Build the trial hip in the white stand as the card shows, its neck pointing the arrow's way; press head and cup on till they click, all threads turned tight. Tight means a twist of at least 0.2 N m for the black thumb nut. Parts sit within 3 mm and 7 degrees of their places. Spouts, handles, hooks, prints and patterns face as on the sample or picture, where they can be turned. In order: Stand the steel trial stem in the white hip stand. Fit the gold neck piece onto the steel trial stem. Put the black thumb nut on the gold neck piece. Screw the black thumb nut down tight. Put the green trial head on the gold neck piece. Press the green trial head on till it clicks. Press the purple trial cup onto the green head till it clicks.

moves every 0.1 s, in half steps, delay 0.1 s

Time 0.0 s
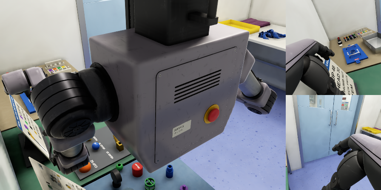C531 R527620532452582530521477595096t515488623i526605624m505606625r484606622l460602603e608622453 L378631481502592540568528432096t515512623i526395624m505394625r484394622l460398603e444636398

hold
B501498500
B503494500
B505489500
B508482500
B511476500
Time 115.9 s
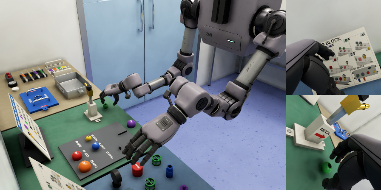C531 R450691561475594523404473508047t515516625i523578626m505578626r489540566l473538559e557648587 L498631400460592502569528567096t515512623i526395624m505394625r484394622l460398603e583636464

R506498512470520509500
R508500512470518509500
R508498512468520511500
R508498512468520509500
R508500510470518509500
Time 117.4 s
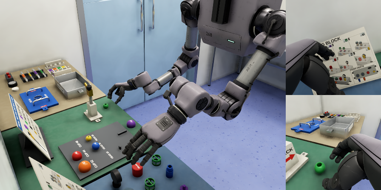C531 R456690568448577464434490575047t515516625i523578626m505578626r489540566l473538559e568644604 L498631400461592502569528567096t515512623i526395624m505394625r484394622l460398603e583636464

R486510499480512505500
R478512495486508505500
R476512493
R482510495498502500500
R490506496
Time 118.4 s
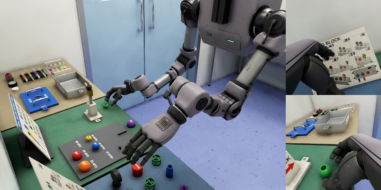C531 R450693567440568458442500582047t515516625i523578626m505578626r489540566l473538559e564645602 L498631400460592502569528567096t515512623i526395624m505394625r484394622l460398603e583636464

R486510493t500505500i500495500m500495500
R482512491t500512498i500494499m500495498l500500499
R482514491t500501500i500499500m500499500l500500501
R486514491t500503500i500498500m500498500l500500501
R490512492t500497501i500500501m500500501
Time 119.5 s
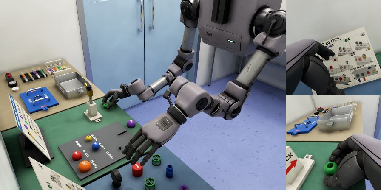C531 R445698564440568458442500582035t515522625i523571625m505572625r489540566l473538560e559646597 L498631400460592502569528567096t515512623i526395624m505394625r484394622l460398603e583636464

Rt500505500i500495500m500495500
Rt500501500i500499500m500501500
Rt502521494i499490498m500492497r500500499l500500498
Rt504538483i498481493m500483492r500500497
Rt506547475i498474490m500477489l500500497
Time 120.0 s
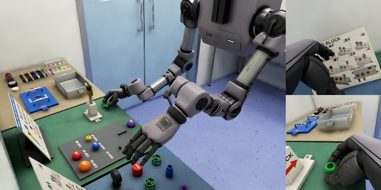C531 R445698564440568458442500582026t515527625i522567626m505567625r489540565l473538560e559646597 L498631400460592502569528567096t515512623i526395624m505394625r484394622l460398603e583636464

Rt506543477i498475490r500500497
Ri498474490r500500497l500500498
Rt506540480i498475490m500478490l500500498
Rt505537482i498477491m500480491r500500497l500500498
Rt505534485i498479492m500482492l500500498
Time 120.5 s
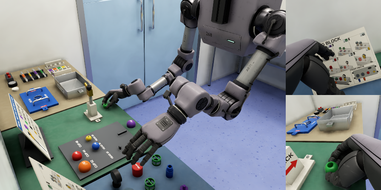C531 R445697564440568458442500582022t514529624i522567626m505567625r489540561l473538556e559646597 L498631400460592502569528567096t515512623i526395624m505394625r484394622l460398603e583636464

Rt505532487i498480493m500483493r500501497l500501498
Rt505530488i498482494m500484494l500501498
R500500500t504529489m500485494r500501498l500501498
R500492500t504528489i499483494m500486494r500501499l500501498
R500484500i499483495r500501499
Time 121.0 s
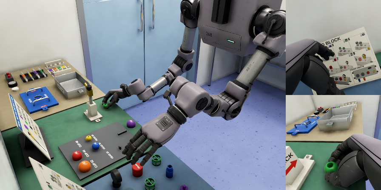C531 R445697564440568458442500582023t515529624i522567625m505566625r488542557l473539553e559646597 L498631400460592502569528567096t515512623i526395624m505394625r484394622l460398603e583636464

R496472498506498500500r500501499l500501499
R492462498512496500500t504531488i499482494m500485494
R484456497520494497500t504532487i498481493
R480456495526492495500
R476456493532490495500
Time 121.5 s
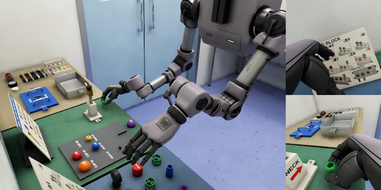C531 R443690564442572462440494580023t515529624i522567626m505566625r488543556l472540551e558646597 L498631400460592502569528567096t515512623i526395624m505394625r484394622l460398603e583636464

R474458491536490495500
R474460493536490493500m500484494
R474460493536490493500
R472460493538488493500
R474462491536488495500
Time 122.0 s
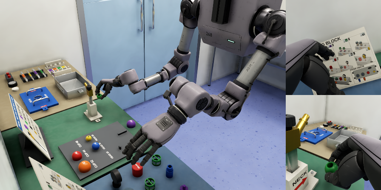C531 R437679563449584482432474569023t515529624i522566625m505566625r488543555l472540551e551647592 L498631400460592502569528567096t515512623i526395624m505394625r484394622l460398603e583636464

R474462491536490495500
R474462493536490493500t503531488m500485493
R474462493536488493500
R474462493536488495500
R474464493536490495500
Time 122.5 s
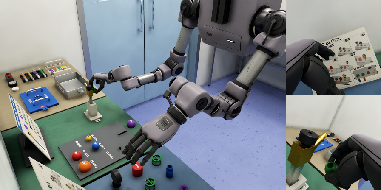C531 R430669561455589506424458549023t515528624i522566625m505566625r488543555l472540551e543646584 L498631400460592502569528567096t515512623i526395624m505394625r484394622l460398603e582636464

R474464491536490493500
R476466491536488493500
R480468493536488495500
R484474495538488494500
R488482492536488495500
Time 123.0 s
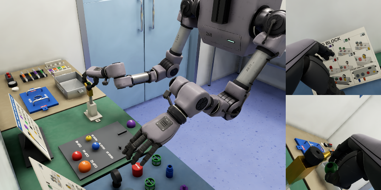C531 R424660560458585531417450525023t515528624i522566625m505566625r488543555l472540551e535645577 L498631400460592502569528567096t515512623i526395624m505394625r484394622l460398603e582636464

R492488492536488493500
R496492492536490493500
R498494494536490493500
R498496494536488495500
R498496494536488495500
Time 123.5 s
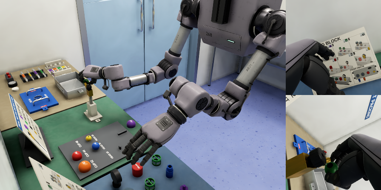C531 R422656559458573554413451500023t515528624i522566625m505566625r488543555l472540551e533644572 L498631400461592502569528567096t515512623i526395624m505394625r484394622l460398603e582636464

R498496494536488493500
R498496494536488493500
R498496494536490495500
R498496494536490495500
R498496494536488493500t505532487i499482494
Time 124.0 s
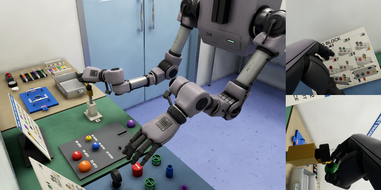C531 R421654558455554571412460475023t515528624i522566625m505566625r488543555l472540551e534644571 L498631400461592502569528567096t515512623i526395624m505394625r484394622l460398603e582636464

R498498496536488493500
R498498498536488493500
R498496496536488493500
R498496496536490495500
R500496496536490495500
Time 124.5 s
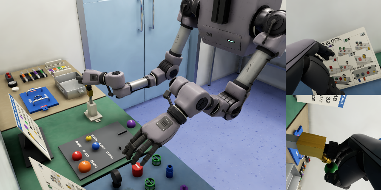C531 R420652557449531581414477455023t516528624i522566625m505566625r488543555l472540551e534644571 L498631400461592502569528567096t515512623i526395624m505394625r484394622l460398603e582636464

R500498498536488493500
R498498498532490493500
R498498498526492495500
R500498498518494497500
R500500500512496498500
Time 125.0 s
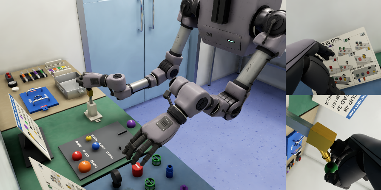C531 R420650557443509582418497443023t516528624i522566625m505566625r488543555l472540551e535645572 L498631400461592502569528567096t515512623i526395624m505394625r484394622l460398603e583636464

R500498500506498500500
R500498500
hold
hold
R502504496
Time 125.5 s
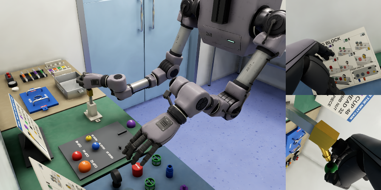C531 R420650557442504581419501442023t516528624i522566625m505566625r488543555l472540551e535645573 L498631400461592502569528567096t515512623i526395624m505394625r484394622l460398603e583636464

R504508492
R506510490t503532487
R506510490
R504510492
R504508494
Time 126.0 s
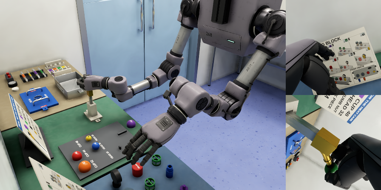C531 R421652554442505581419501442023t515528624i522566625m505566625r488543555l472540551e536645572 L498631400461592502569528567096t515512623i526395624m505394625r484394622l460398603e583636464

R504506494
R504506496
R502504496
R502504498
hold
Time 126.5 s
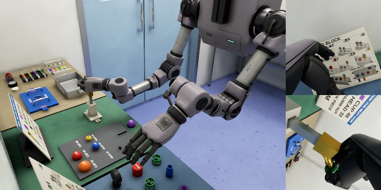C531 R422653553442504581419501442023t515528624i522566625m505566625r488543555l472540551e537645571 L498631400460592502569528567096t515512623i526395624m505394625r484394622l460398603e582636464

hold
R502502498
R504504496
R504504496
R506506494
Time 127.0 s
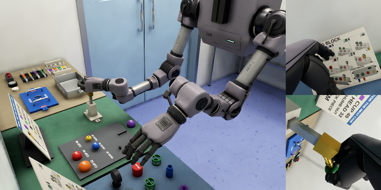C531 R422654553442504581419501442023t514528624i522566625m505566625r488543555l472540551e537645570 L498631400460592502569528567096t515512623i526395624m505394625r484394622l460398603e583636464

R506506494
R508508492
R508510492
R510510492
R510510492t508532487i499483494
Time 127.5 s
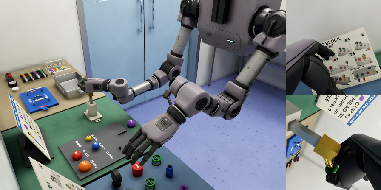C531 R422654552442504581419501442023t512528624i522565625m505567625r488543555l472540551e537645570 L498631400460592502569528567096t515512623i526395624m505394625r484394622l460398603e582636464

R510512492
R506508494
Rt507531488
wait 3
R506506496
R504504498
R502502500
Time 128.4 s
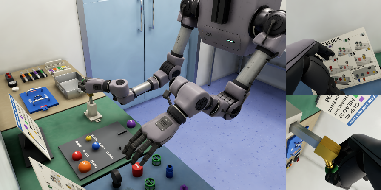C531 R423654552442504581419501442023t514528624i522565625m505567625r488543555l472540551e538645569 L498631400460592502569528567096t515512623i526395624m505394625r484394622l460398603e583636464

R502500500
R502500500
hold
hold
Rt503517495i499491497m500492497
Rt499500500i500499500m500499500
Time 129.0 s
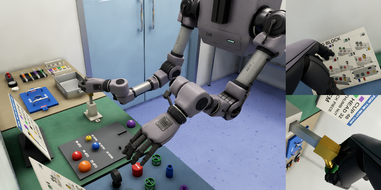C531 R423654552442505581419501442023t515528624i522566625m505566625r488543555l472540551e538645570 L498631400460592502569528567096t515512623i526395624m505394625r484394622l460398603e583636464

Rt500499500i500501500m500501500
hold
Rt501501500i500501500m500501500
Rt501500500i500501500m500501500
Rt501496500i500505500m500505500r500500501
Rt500494500i501505500m500507500r500498505l500499504
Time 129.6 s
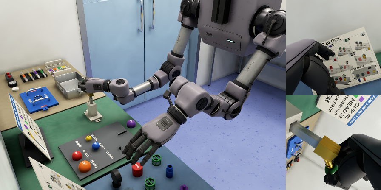C531 R423654552442505581419501442029t515525625i522568626m505569625r488543556l472540551e538645570 L498631400460592502569528567096t515512623i526395624m505394625r484394622l460398603e583636464

Rt500496500m500505500r500497506
Ri500501500m500501500r500498507l500499505
Rt500501500m500498500r500499505l500499504
Rr500500504l500499504
hold
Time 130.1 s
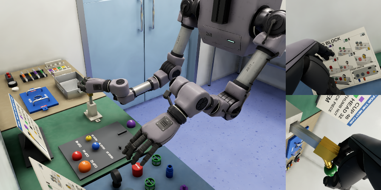C531 R423654552442505581419501442037t515521625i523573626m505573625r489540564l473538557e538645570 L498631400460592502569528567096t515512623i526395624m505394625r484394622l460398603e582636464

hold
R502500498
R506500492t500499500i500501500m500501500
R513498479t500496500i500504500m500504500
R521498469t500499500i500501500m500501500
R525496463496502498500t500497500i500503500m500503500
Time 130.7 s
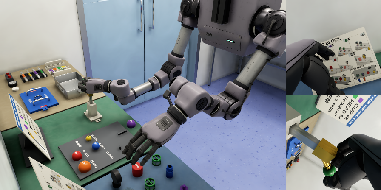C531 R424654550442504581419501442039t515520625i523574626m505574625r489540566l473538559e539646568 L498631400460592502569528567096t515512623i526395624m505394625r484394622l460398603e582636464

R523492465492504494500t500496500i500503500m500503500
R511488478484508493500
R500486494478510489500m500502500
R486482509473512487500
R481480517469514485500
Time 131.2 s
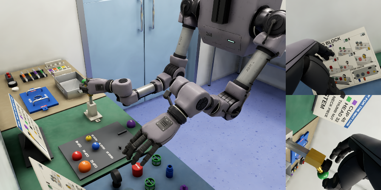C531 R428652544446516583416500446047t515516625i523578626m505578625r489540566l473538559e541645560 L498631400461592502569528567096t515512623i526395624m505394625r484394622l460398603e583636464

R477480521469516485500
R479482521469516485500
R481484519469516485500
R485486517467516485500
R487488515467514485500
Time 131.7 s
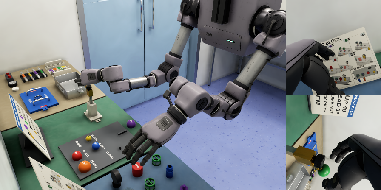C531 R424649549462546580409498458048t515515625i523578626m505578625r489540566l473538559e532642558 L498631400460592502569528567096t515512623i526395624m505394625r484394622l460398603e583636464

R488490512469514485500
R492492510469516485500
R492492510469516485500
R492492510469514485500
R492494512469514485500
